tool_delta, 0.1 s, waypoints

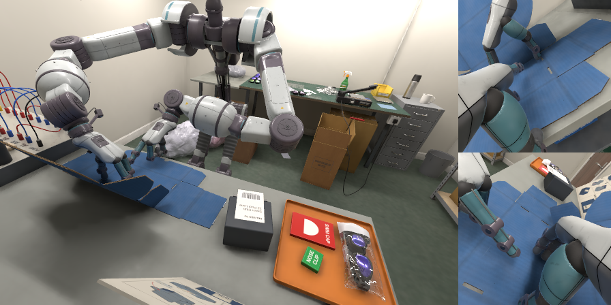R -338 469 550, 0 100 -2, 92 -1 -39, 82, tips 21 7 153, 30 109 155, 6 108 154. L -260 489 706, -4 99 -9, 37 10 92, 72, tips 24 -25 133, 38 -180 117, 8 -55 93. Base. Camera 491, 5 51 86, 100 -9 0

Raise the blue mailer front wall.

R501498514501500499497t499501500i500495500m500501501 L500488498497500500489t500500500i500499499m500500500 B499500500
